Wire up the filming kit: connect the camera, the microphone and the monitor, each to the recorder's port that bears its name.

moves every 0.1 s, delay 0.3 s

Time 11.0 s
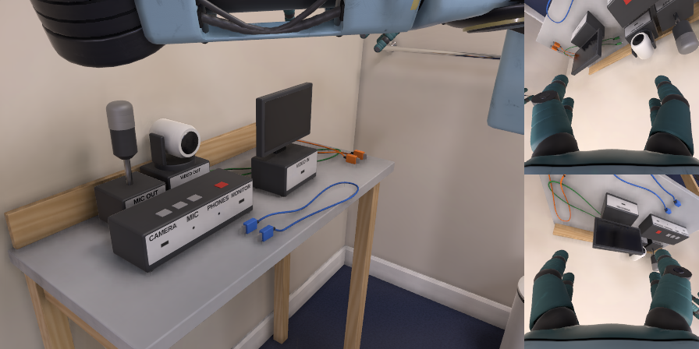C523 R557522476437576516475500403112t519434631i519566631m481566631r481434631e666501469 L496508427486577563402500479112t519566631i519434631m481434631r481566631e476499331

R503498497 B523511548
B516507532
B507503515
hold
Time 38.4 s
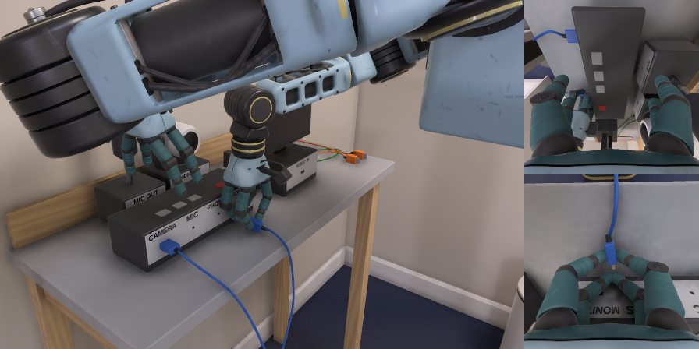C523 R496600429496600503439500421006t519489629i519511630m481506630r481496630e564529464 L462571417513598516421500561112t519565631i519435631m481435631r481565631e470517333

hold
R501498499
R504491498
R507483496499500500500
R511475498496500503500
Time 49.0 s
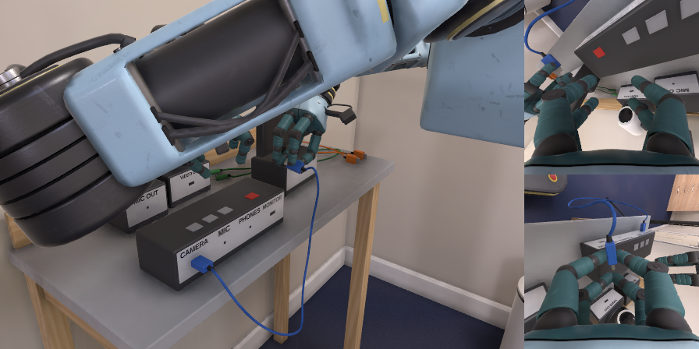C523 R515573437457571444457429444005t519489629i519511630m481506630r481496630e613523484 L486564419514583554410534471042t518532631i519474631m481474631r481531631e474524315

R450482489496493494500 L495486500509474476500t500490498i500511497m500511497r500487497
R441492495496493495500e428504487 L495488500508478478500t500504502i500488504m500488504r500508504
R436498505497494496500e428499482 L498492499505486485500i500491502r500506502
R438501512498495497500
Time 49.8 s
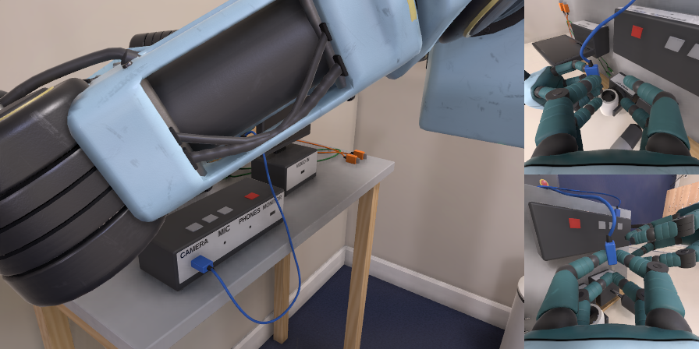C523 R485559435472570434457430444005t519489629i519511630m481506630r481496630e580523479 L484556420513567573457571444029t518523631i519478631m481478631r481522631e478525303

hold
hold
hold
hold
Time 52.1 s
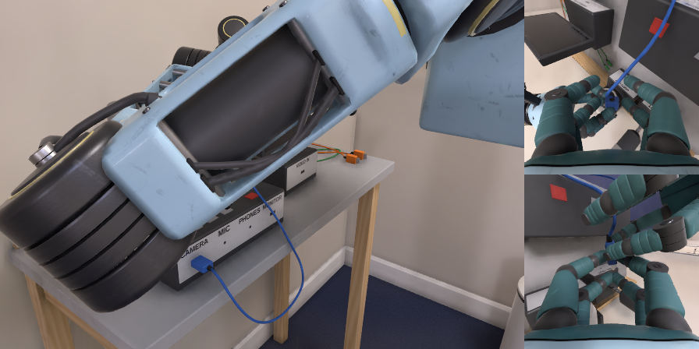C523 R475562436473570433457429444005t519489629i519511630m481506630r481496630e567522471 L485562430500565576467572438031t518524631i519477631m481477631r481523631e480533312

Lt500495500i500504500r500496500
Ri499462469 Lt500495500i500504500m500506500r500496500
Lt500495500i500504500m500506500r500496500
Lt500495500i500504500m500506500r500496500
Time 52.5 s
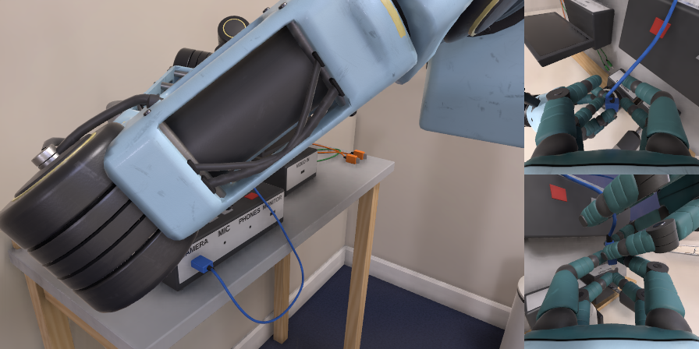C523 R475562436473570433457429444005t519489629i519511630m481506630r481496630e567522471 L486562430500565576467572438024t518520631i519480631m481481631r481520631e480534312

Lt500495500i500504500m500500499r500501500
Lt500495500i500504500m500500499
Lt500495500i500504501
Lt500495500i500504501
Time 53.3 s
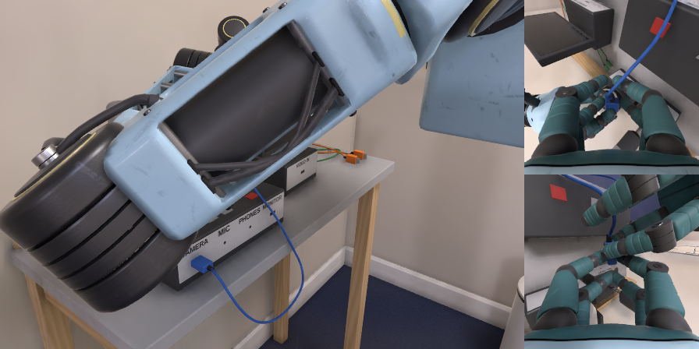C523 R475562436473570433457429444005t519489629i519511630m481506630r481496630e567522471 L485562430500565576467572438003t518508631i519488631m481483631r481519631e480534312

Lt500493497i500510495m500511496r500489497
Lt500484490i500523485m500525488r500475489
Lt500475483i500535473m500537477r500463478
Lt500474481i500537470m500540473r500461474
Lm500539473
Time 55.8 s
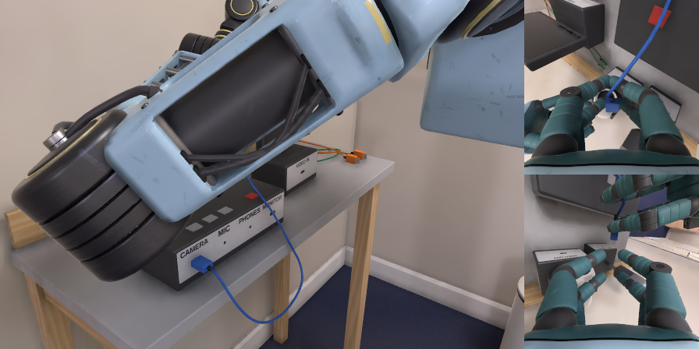C523 R472553449462575445477435428014t519485631i519516631m481515631r481485631e570517475 L484563434495575566459559430000t518502630i519493631m481486631r481516630e478533319

R475498519532489523500t500509497i500487495m500488495r500513495 L496536518479505512500
R476499518532489522500t500503499i500496499m500497499r500504499 L496550515483504510500e515499539
R479502516528491518500t500505498i500492497m500493497r500508497 L496558512486503508500
R484505512523493514500t500497502i500503502m500503502r500497502 L497558510489503507500
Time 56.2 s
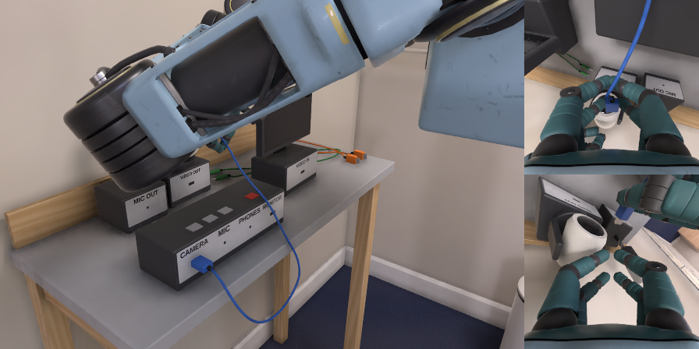C523 R463552457445576466506462408003t519491630i519510630m481509630r481491630e569515476 L480568443482590540445524420000t518502630i519493631m481486631r481516630e477529344

R490510507515496509500 L498551507492502505500
R495514503 L498540505495502503500
R499513500 L500525502
R501511499r500499500 L500512500499501501500
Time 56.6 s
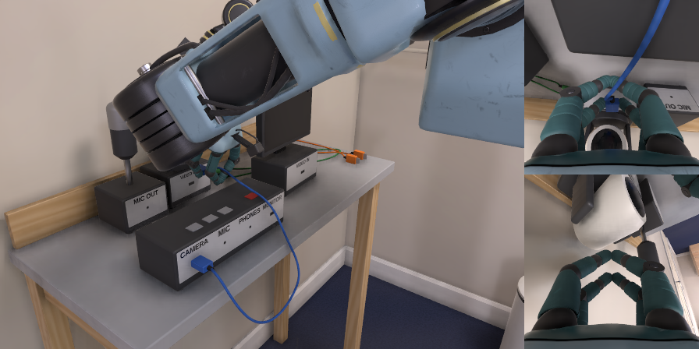C523 R455553464433572482521495402000t519492630i519507630m481508630r481493630e569515476 L478587447475594524441504420000t518502630i519493631m481486631r481516630e483529357

R501506499
hold
hold
Rt501499500i500501500
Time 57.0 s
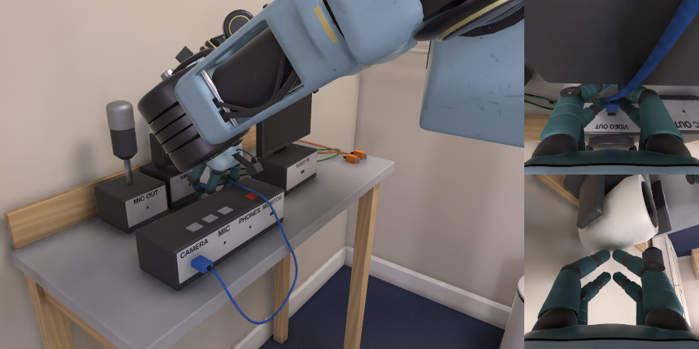C523 R454557464431570485522500402002t518491631i519509631m481509631r481491631e569517475 L478596448473594521439500420000t518502630i519493631m481486631r481516630e487531361

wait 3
L498499502
L496498504500500499500
Ri500502501 L494498505
L493498505500501499500
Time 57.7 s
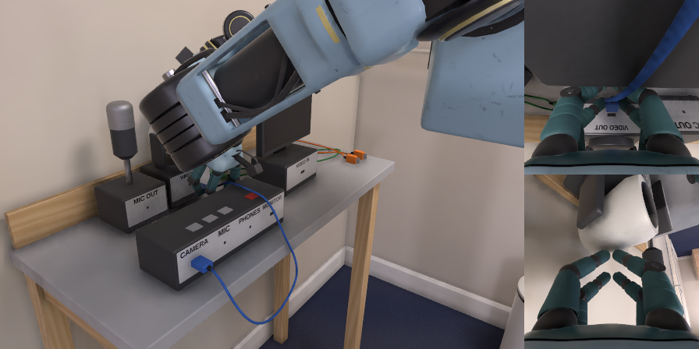C523 R454557464431570485521500402002t518491631i519509631m481509631r481491631e569517475 L478596448473594521439500421000t518502630i519493631m481486631r481516630e487532361

L492499505
L492499506
L491499506
Rt502499501 L490499507
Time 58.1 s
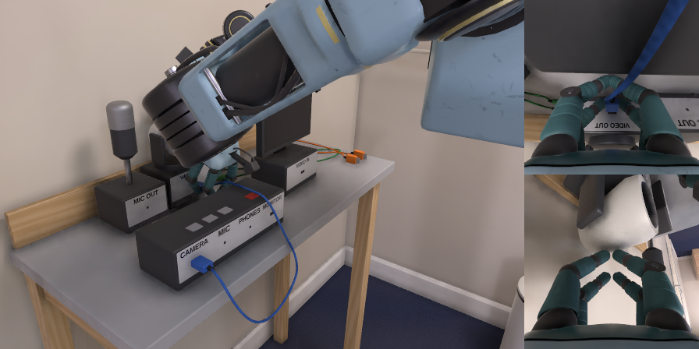C523 R454557464431570485521500402002t518491631i519509631m481509631r481491631e569517475 L476596450474594521439500421000t518502630i519493631m481486631r481516630e488531363

R500505499
Ri500502501 L494500504
hold
Rt502501500i500499500
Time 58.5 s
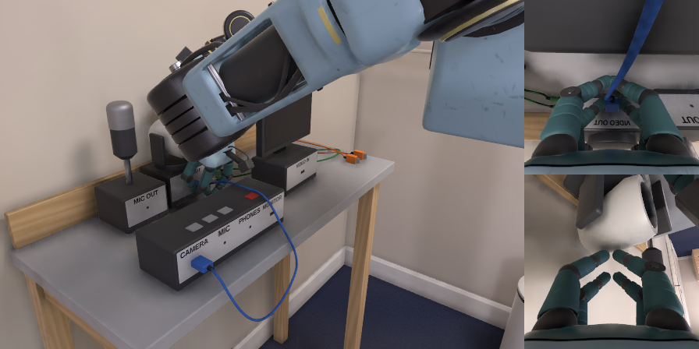C523 R454557464430570485522501402003t518490631i519509631m481509631r481491631e569517475 L474595451474594521439501421000t518502630i519493631m481486631r481516630e489530365

hold
hold
L497500502
L499500501500500500500
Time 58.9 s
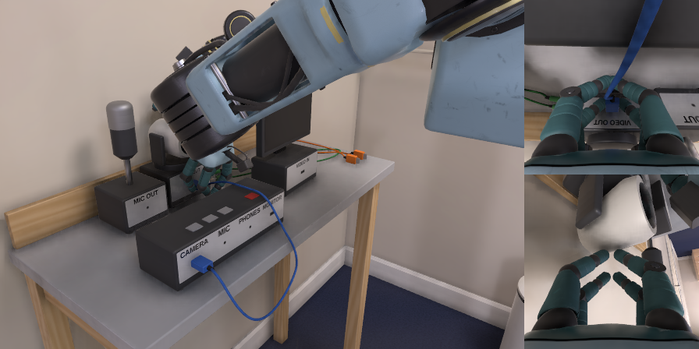C523 R454557464430570485522501402004t518490631i519510631m481509631r481491631e569517475 L474595451474594521439501421000t518502630i519493631m481486630r481516630e489530365

Rt502501500 L501500499
L502500498
hold
hold
Ri500500499
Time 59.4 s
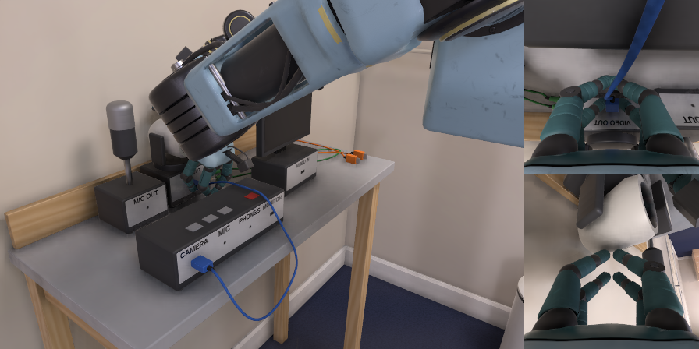C523 R454557464430570485521501402003t519491631i519510631m481509631r481491631e569517475 L474595451474594521439501421000t518502630i519493631m481486630r481516630e489530365

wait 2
R501500498 Lt500479486i500533474m500535477r500465478
R501495498t501498500 Lt500495495i500516489m500520490r500479490
R501490498 Lt500514501i500492499m500499499r500499499
R501486498t500499500 Lt500520502i500483501m500491501r500507501
R502488499t499500500 Lt500517502m500490501r500508501
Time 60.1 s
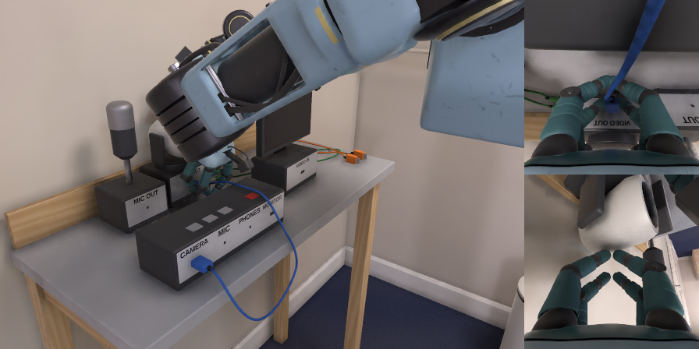C523 R454557464431571485521501402002t519491631i519510631m481509631r481491631e569517475 L474596451474594521439501421000t518503630i519493631m481486630r481516630e488530364

R503492498 L501497499m500490501r500507501
R508486493i500500501 L501487499m500496500r500503500
R516477486 L502476497
R527471477e519489515 L508469493m500501500r500499500
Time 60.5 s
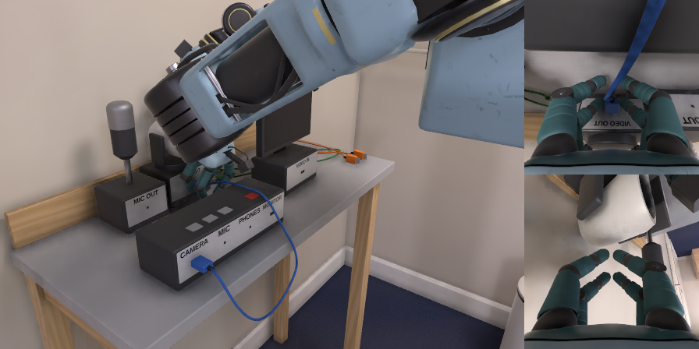C523 R454553464431571485521500402004t519490631i519510630m481509631r481491631e569516476 L474596451474594521439501421022t518520631i519482631m481480631r481521631e488530364

R537469470 L516468487m500501500
R543470465 L526468478e487495485
R543472465 L535469471e487497482
R531481475 L542470466
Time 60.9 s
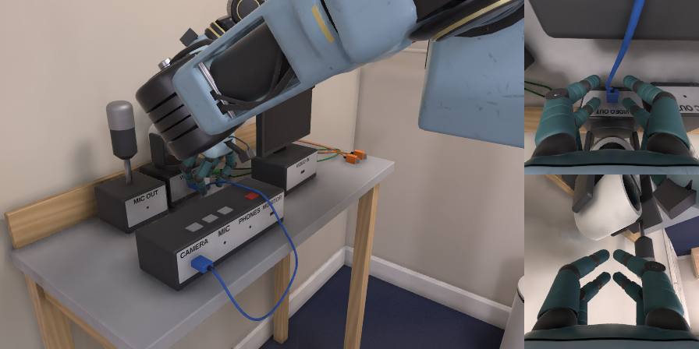C523 R459547461431571485521500402004t519490631i519510631m481509631r481491631e573513479 L475589450474594521439501421030t518523631i519477631m481476631r481524631e486529363

L543472465
R505498495 L531481475
L515491487
L505498495
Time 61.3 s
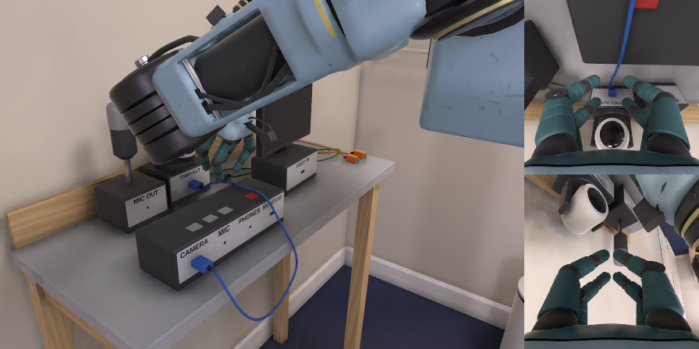C523 R473537450430570486521501402004t519490631i519510631m481509631r481491631e582510484 L486578442474594522439501421030t518523631i519477631m481476631r481523631e481528356

hold
hold
hold
hold
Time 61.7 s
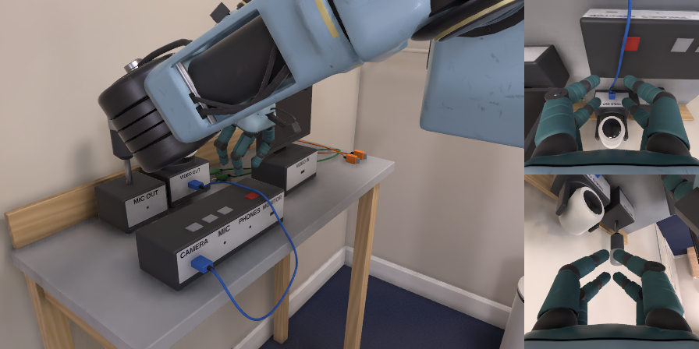C523 R474537449431571485521500402004t519490631i519510631m481509631r481491631e582510484 L494573436474594521439501421030t518523631i519477631m481476631r481523631e480528353

R500499498
hold
R500499498
hold
hold
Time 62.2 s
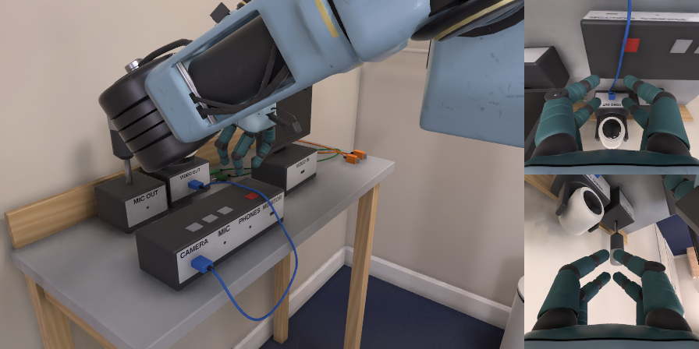C523 R474537449431571485521500402004t519490631i519510631m481509631r481491631e582510484 L494573436474594521439501421030t518523631i519477631m481476631r481523631e480528353

Rt500498501i500503501m500503501r500497501
Rt500484504i500516504m500516504r500483504
Rt500465505i500536505m500537505r500463505
Rt500455501i500549500m500549501r500451501
Rt500459496i500543496m500543496r500457496
hold
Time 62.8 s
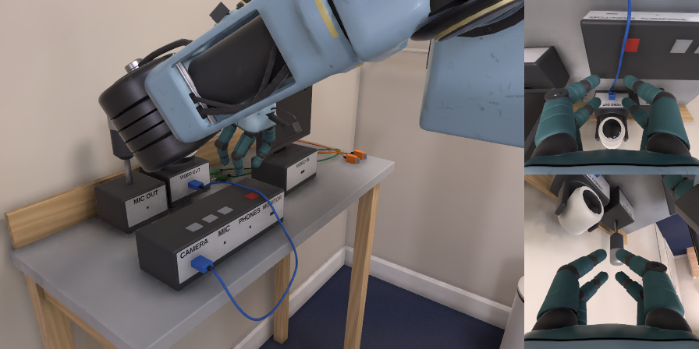C523 R474536449431571485521500402020t519481634i519517634m481517633r481483633e582510484 L494573436474594521439501421030t518523631i519477631m481476631r481523631e480528353

hold
hold
hold
B503500500
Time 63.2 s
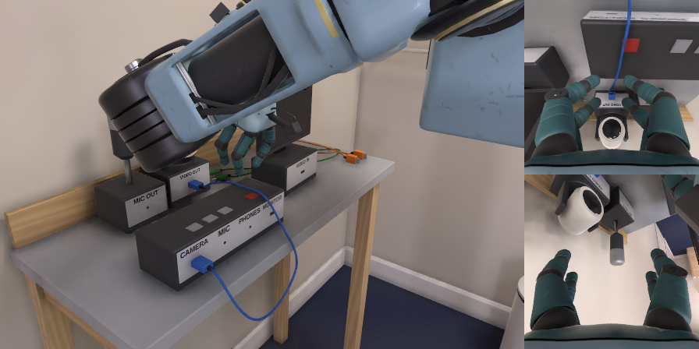C523 R474536449431571485521500402111t519435632i519563633m481563632r481437632e582510484 L494573436474594521439501421030t518523631i519477631m481476631r481523631e480528353

B513502500
B525503500
B534504500
B536505500
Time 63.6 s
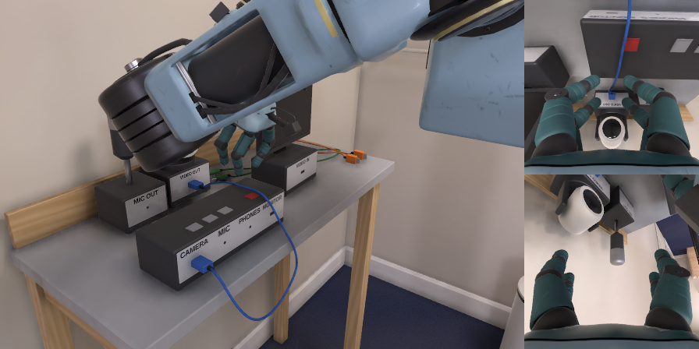C523 R474536449431571485521500402112t519434631i519566631m481566631r481434631e582510485 L494573436474594521439501421030t518523631i519477631m481476631r481523631e480528354

B531504500
B521502501
hold
hold
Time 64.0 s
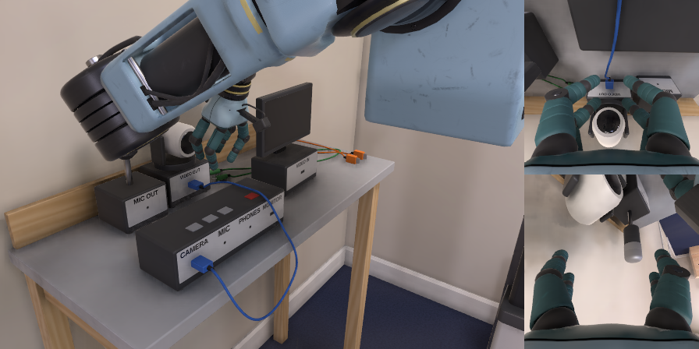C523 R459537457431571485521499402112t519434631i519566631m481566631r481434631e570510491 L480574444475595520439501421030t518523631i519477631m481476631r481523631e469528360

hold
hold
hold
hold
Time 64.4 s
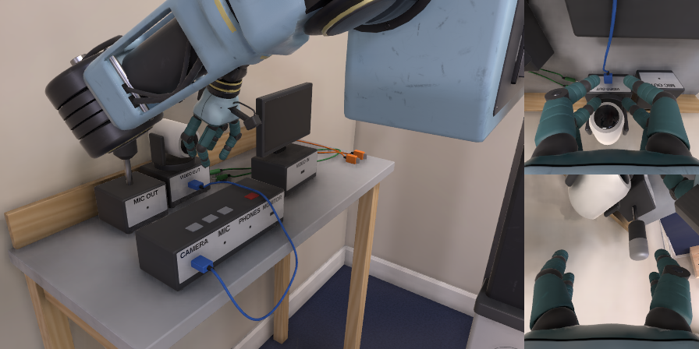C523 R458536458431571485522500402112t519434631i519566631m481566631r481434631e566510494 L478573445474594521439501421030t518523631i519477631m481476631r481523631e464528363

hold
hold
hold
hold
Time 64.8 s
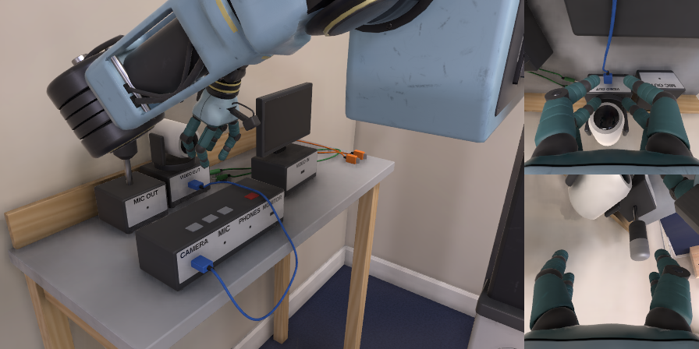C523 R457537458431571485522500402112t519434631i519566631m481566631r481434631e566510494 L477573445475595520439501421030t518523631i519477631m481476631r481523631e464528363

hold
R505499505503498495500t500509500i500492500m500492500r500508500 Lt500503500i500497500m500498500r500503500
R511498511507496491500t500512500i500488500m500488500r500512500
R515498516509495488500t500511500m500488500r500512500 Lm500498500
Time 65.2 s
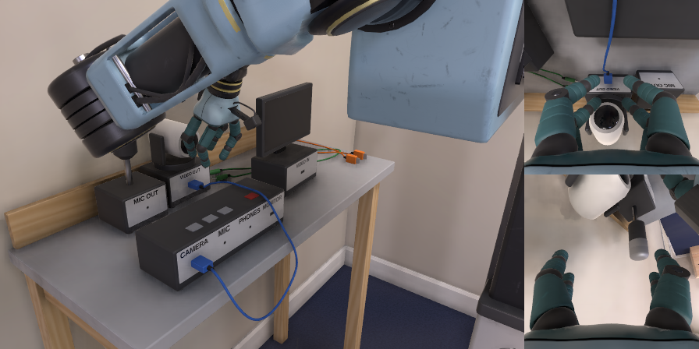C523 R457536458431571485522500402112t519434631i519566631m481566631r481434631e566510494 L478573445474594521439501421030t518523631i519477631m481476631r481523631e464528363

R516498517509495487500t500510499i500490499m500489499r500511499 Lr500501500
R515499517509495486500t500511500i500490500m500489500r500511500
R514500516509494486500t500511496i500490498m500488495r500511496
R514500516509494486500t500512488i500489492m500487488r500512489
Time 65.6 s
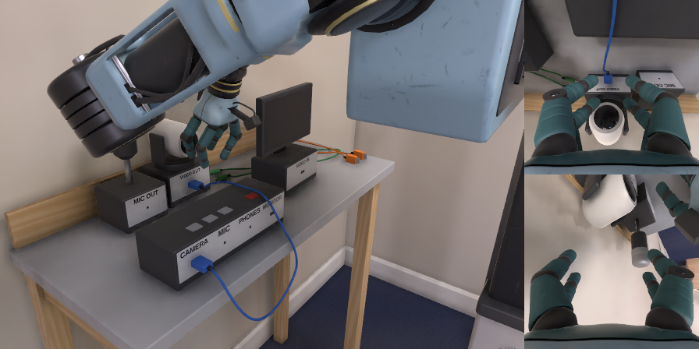C523 R461536462439578488526505404093t519446632i519555632m481554631r481445631e565507495 L478573445474594521439501421036t518526631i519474631m481475631r481526631e464528363

R514500516508494486500t500516482i500488487m500483483r500515484
R514502515507495486500t500514485i500484483m500486485r500515484
R513505514507495487500t500510489i500487486m500489488r500512488
R512510513506495489500t500509494i500490489m500492492r500509491
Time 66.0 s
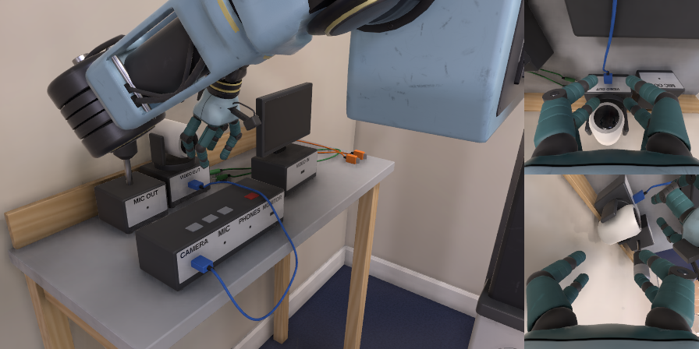C523 R466537469454588493534510407065t519461624i519542628m481539625r481459626e564503495 L478573445474594521439501421036t518526631i519474631m481474631r481526631e464528363

R510513511506496490500t500508496i500492493m500492495r500508495
R509516510505496491500t500510498i500492496m500491497r500509497
R509518509504496492500t500505499i500490498m500494499r500509499
R508523507503497493500t500504500i500494500m500495500r500505500
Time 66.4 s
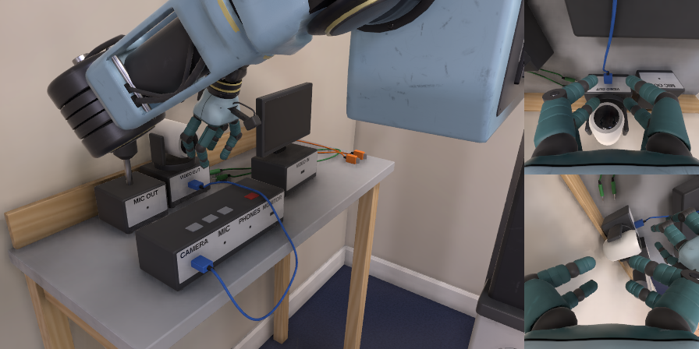C523 R471539474468595497542512410035t519476610i519527612m481525610r481474611e562500494 L478573445474594521439501421036t518526631i519474631m481474631r481526631e464528363

R506527505503498495500i500495500m500497500r500503500
R505530504502498496500t500502499i500498498m500497498r500503498
R504531503502498496500t500500501i500499500m500499500r500501500
R504531503502499497500t500500501i500499500
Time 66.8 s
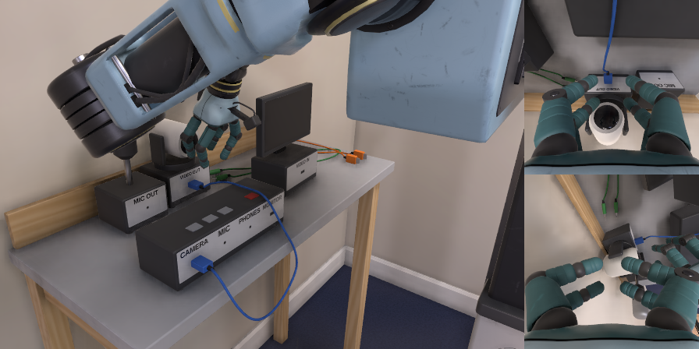C523 R474547478477597500547512412019t519483609i519518609m481518609r481483609e561501494 L478573445474594521439501421036t518526631i519474631m481474631r481526631e464528363

R504532503502499497500t500500501m500500501e496509497
R504532503502499497500e497508497
R505532503502498497500
R504532503502498497500
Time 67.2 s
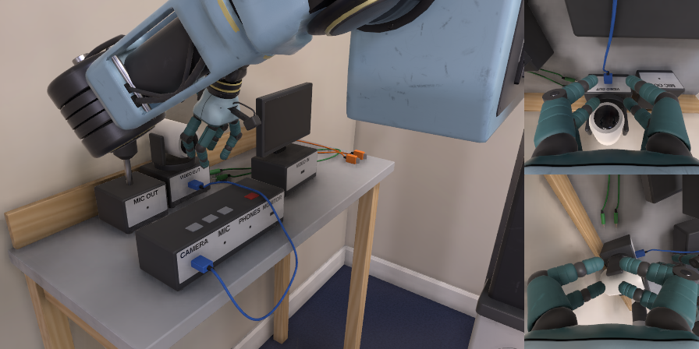C523 R475558480481598502549511414017t519484609i519517609m481517609r481484609e561505493 L478573445474594521439501421036t518526631i519474631m481474631r481526631e464528363

R504532503501498497500
R504532503501499497500
R505532504502499497500
R505532503502498497500
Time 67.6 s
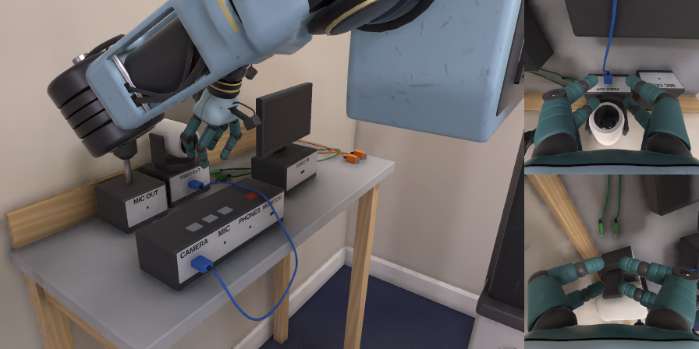C523 R476570481485599504551511415016t519484610i519516609m481516609r481484609e560508492 L478573445474594521439501421036t518526631i519474631m481474631r481526631e464528363

R504532503502498497500
R504532503502498496500
R504532503
R504532503501499497500
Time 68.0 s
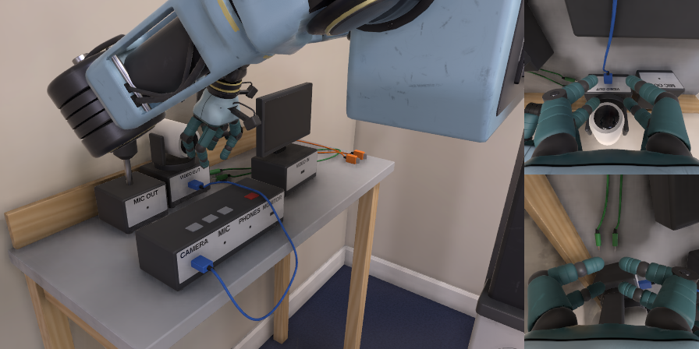C523 R478582483489599505554510416016t519484609i519516609m481516609r481484609e559513490 L478573445474594521439501421036t518526631i519474631m481474631r481526631e464528363

R504530503501499497500
R503521502
R502510501501499499500
R501502499
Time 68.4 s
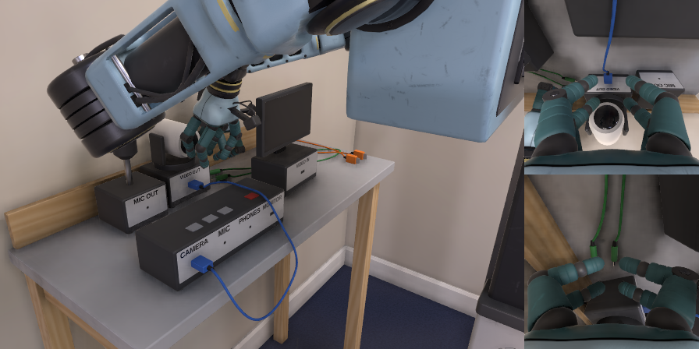C523 R479593484494600506555509417016t519484609i519516609m481516609r481484609e557517487 L478573445474594521439501421036t518526631i519474631m481474631r481526631e464528363

hold
hold
hold
hold
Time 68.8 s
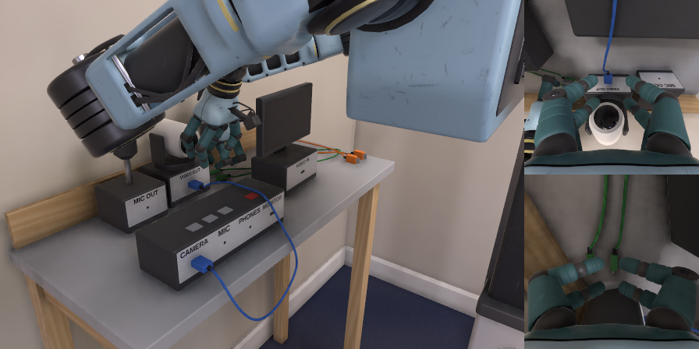C523 R479598485495600507556508418016t519484609i519516609m481516609r481484609e555520485 L478573445474594521439501421036t518526631i519474631m481474631r481526631e464528363

L500499498
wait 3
Re497496500
Re494488502
Re492480503
